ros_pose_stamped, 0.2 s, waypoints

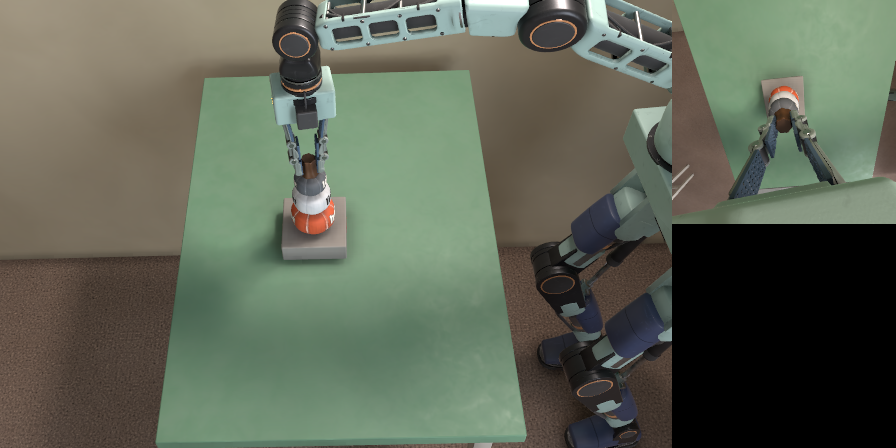R 687 -37 1012, 0 0 -100, -100 -7 0, 24. Camera 687 868 2030, -3 -60 -80, -100 9 -3
pose: {position: {x: 0.6867, y: -0.0372, z: 1.0124}, orientation: {x: -0.732, y: 0.681, z: 0.001, w: 0.003}}
gripper: {position: 0.0238}

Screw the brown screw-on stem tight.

pose: {position: {x: 0.6863, y: -0.0394, z: 1.0124}, orientation: {x: -0.549, y: 0.836, z: 0.000, w: 0.003}}
gripper: {position: 0.0121}
